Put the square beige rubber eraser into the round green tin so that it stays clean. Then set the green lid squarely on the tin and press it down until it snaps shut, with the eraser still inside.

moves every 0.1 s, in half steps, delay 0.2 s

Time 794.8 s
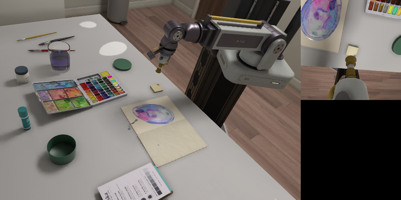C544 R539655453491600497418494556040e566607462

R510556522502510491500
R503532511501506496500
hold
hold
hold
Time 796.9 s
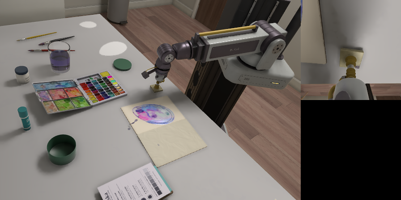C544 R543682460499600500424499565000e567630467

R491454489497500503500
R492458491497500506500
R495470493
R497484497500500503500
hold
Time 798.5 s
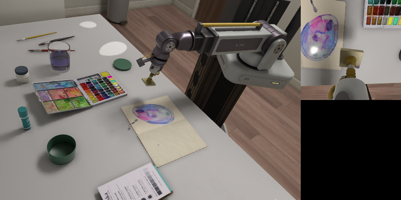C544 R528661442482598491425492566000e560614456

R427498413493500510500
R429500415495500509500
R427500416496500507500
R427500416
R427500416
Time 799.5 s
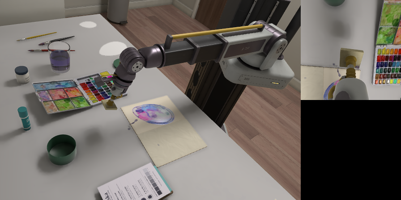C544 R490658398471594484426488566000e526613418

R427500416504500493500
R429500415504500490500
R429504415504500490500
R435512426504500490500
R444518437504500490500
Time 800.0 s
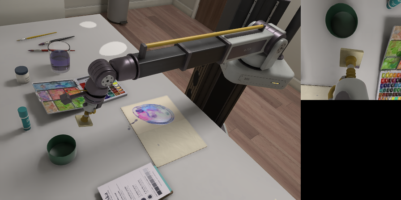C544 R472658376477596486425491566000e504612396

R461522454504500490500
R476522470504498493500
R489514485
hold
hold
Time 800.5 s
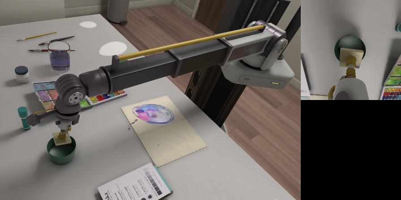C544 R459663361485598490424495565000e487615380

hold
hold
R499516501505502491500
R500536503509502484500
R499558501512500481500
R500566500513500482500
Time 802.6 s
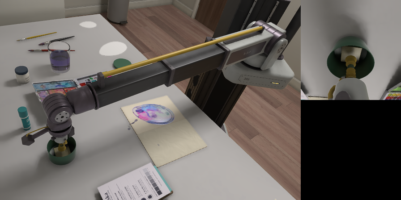C544 R459675360499600500424500565040e480627375

R526448579495500512500
R531474600495500514500
R534492609495500517500
R534494609494500519500
R534494609494500519500
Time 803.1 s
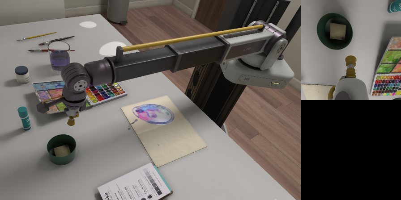C544 R465661378489599496425494565040e490614391

R536494610494500519500
R534494609494500516500
R534494609495500514500
R533496607495500512500
R534498609498500509500
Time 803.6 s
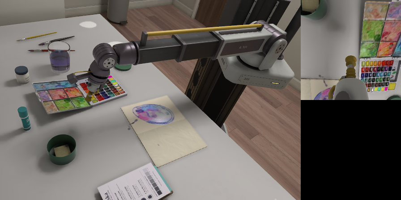C544 R472660404474596490426487566040e507614420

R534498609499500504500
R536498610500500503500
R534498609
R534500609501500499500
R533502607503500497500
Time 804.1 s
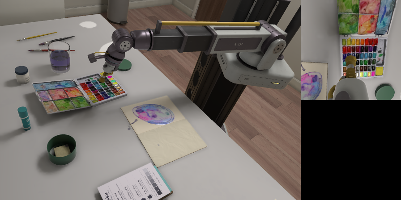C544 R482659435468594488427483566040e520614446

R534502609505500497500
R536504610505502497500
R536504607505502494500
R534504609507502493500
R533506607507500493500
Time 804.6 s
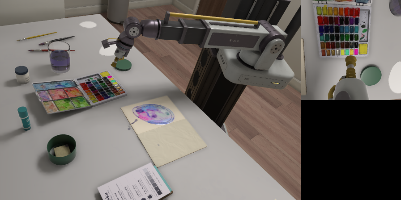C544 R491660463470595490427483566040e529614470

R533516604508500491500
R531526597508500491500
R526540579508502488500
R519548560507502490500
R511546539507500493500
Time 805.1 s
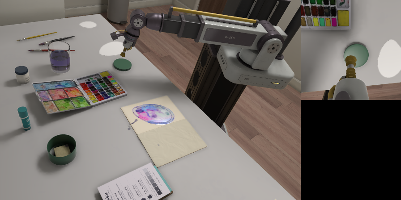C544 R499664490477597496426485565040e535616491

R508538524505500494500
R505520510
R500508503
hold
hold
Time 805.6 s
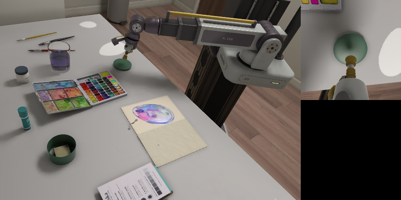C544 R501673497483598500425487565040e535624497

hold
R496510499499500486500
R493524499499500475460
R490534499499500475500
R494536500500500482500
R499532501501500490500
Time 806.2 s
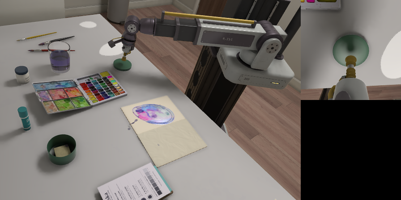C544 R500676497494600500424495565040e529625497

R500526500
R501514499
hold
R500498500
R500488500
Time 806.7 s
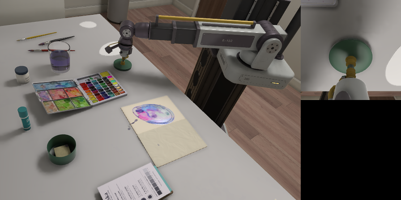C544 R500682497500600500424500565000e525631497

R499476499
R498468496500500503500
R497460492500500508500
R496454486499500516500
R496456486500500518500
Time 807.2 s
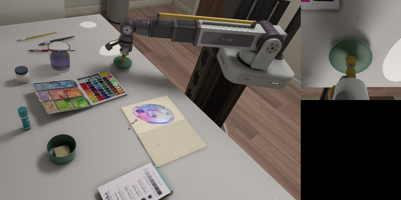C544 R499677497499600500424499565000e525627497

R498470490500500518500
R498484496
hold
hold
hold
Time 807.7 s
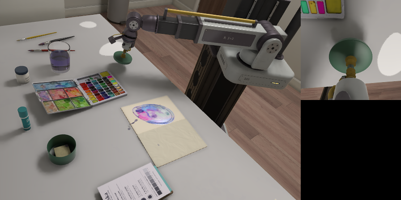C544 R499669494486599500425490565000e531620495

hold
R495492488497500503500
R491482471497500506500
R484470446496500510500
R477464423494500513500
R471464407491500513500
R469468400491498513500
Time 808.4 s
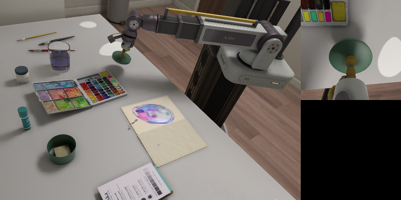C544 R497666488482598498425488565000e531618490

R467478396492498512500
R467484393492500512500
R466492391493500507500
R467496390495500506500
R467500393496498504500
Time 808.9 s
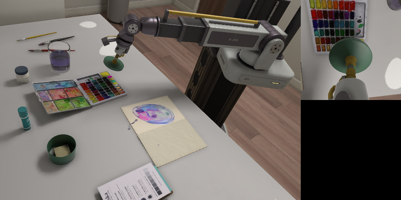C544 R489659462472595491426484566000e528613471

R467500393496498504500
R467500393
R466500391
R466502391
R467502390500500497500
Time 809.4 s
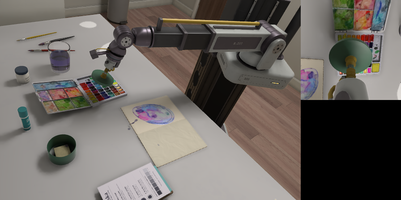C544 R481658434468594488427483566000e520613448

R469500391500500494500
R467500393502500491500
R467500393504500490500
R466500391504500487500
R466500391505500486500
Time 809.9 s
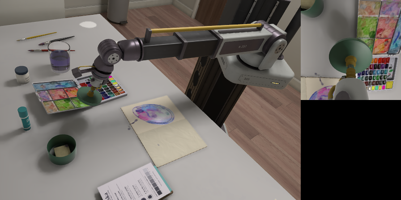C544 R473658406471595489426485566000e509613422

R467502393505500483500
R469506391507500480500
R469512397507500480500
R472524411507500480500
R478534426506500481500
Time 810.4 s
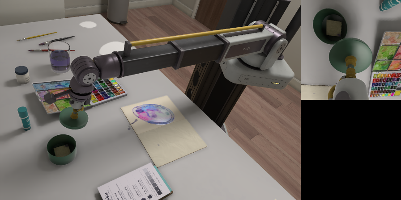C544 R464659378485599494425493565000e493612394

R484536448505500486500
R491532471504500490500
R497520489503500494500
hold
R500500500
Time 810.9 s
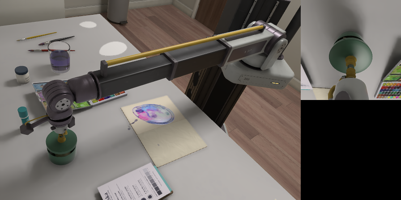C544 R459666361499600499424500565000e481618375

hold
hold
R500504500
R500508500
R500512500
R500514500
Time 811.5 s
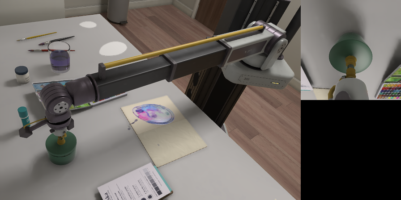C544 R459668360500600500424500565000e480619374

R500514500
R500512500
hold
hold
hold
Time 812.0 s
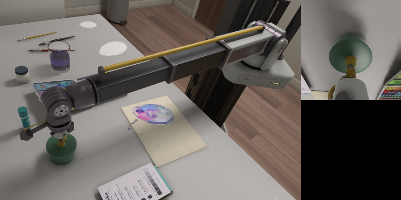C544 R459671360500600500424500565000e480622375

R500508500
R500516500
R500524500
R500534500
R500542500
R500544500
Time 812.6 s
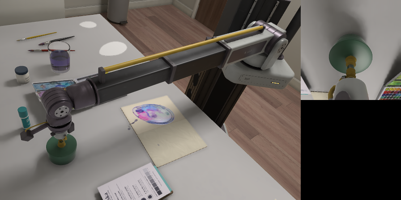C544 R459672360500600500424500565000e480623374

R500542500
R500546500
R500548500
hold
hold
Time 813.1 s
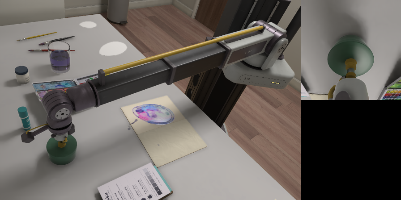C544 R459674361499600500424500565000e480625374

hold
R499538499
R499526499
R499514499
R499502499
R499496499
R500490500
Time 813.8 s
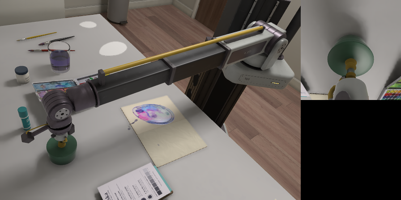C544 R459674361500600500424500565000e480625374

hold
hold
hold
hold
R500504500
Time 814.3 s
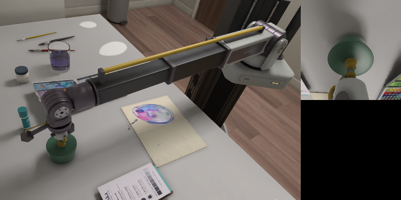C544 R459672361500600500424500565000e480623375

R500508500
hold
R500504500500500500530
hold
hold
hold
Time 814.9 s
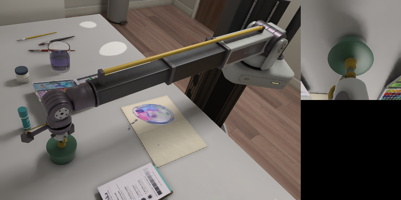C544 R459673361500600500424500565000e480624375

hold
hold
R500502500
R500494500
R500482500
R503462500497500503500
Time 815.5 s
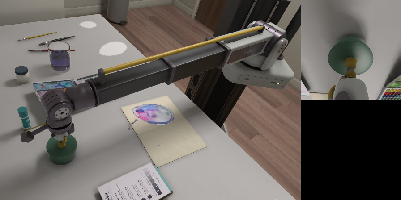C544 R459673361500600500424500565040e480624375

R506444503495500509500
R513430509490500518500
R519428515484500524500
R524436516480500528500
R521448513480500528500
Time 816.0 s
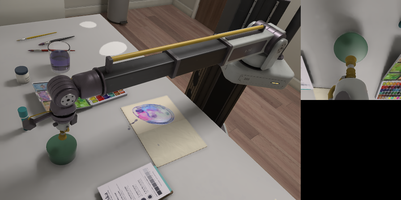C544 R461660362492599495424497565040e484614377

R516460509482500527500
R512470508486500522500
R506482505492500515500
hold
R500500500
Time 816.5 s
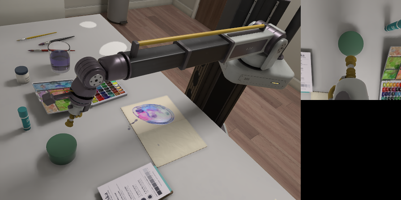C544 R465649365470593480426491566040e500605388

hold
hold
hold
hold
hold
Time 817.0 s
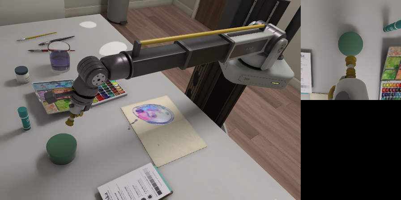C544 R465649365469593479426490566040e501605389

hold
hold
hold
hold
hold
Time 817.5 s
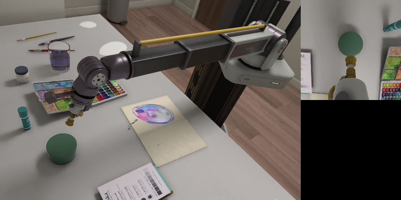C544 R465649365469593479426490566040e501605389

done
